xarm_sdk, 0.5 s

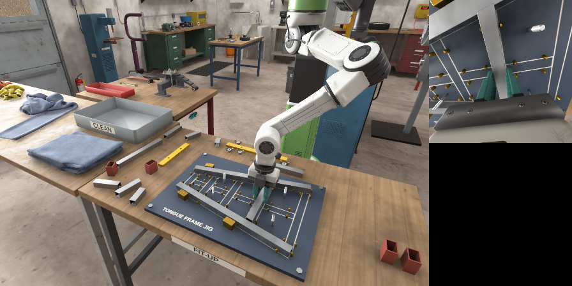R 777 23 50, 0 0 -100, 0 100 0, 25. Base. Camera 1439 200 658, -76 -42 -50, -48 88 -1
arm.set_servo_cartesian([777.0, 23.4, 49.8, -180.0, 0.3, 179.9])
arm.set_gripper_position(223)
base.move(0.0, 0.0, 0.0)

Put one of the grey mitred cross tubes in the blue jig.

arm.set_servo_cartesian([778.5, 23.5, 42.4, -179.9, 0.5, 179.8])
arm.set_gripper_position(0)
base.move(0.3, 0.0, 0.0)
